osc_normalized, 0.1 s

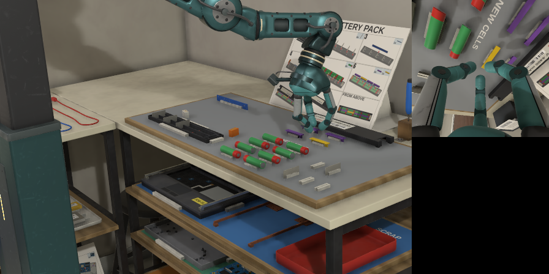R 555 -190 79, 17 4 -98, 99 0 17, 18, tips 0 -17 153, 15 9 152, -15 9 152. Base. Camera -549 -1343 594, 53 79 -32, 81 -58 -6

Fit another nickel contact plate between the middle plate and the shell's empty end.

[-0.043, -0.096, -0.003, 0.002, -0.009, 0.241, 0.76, 0.000, 0.000, 0.000, 0.000, 0.000, 0.000, 0.000, 0.000, 0.000, 0.000, 0.000, 0.000]
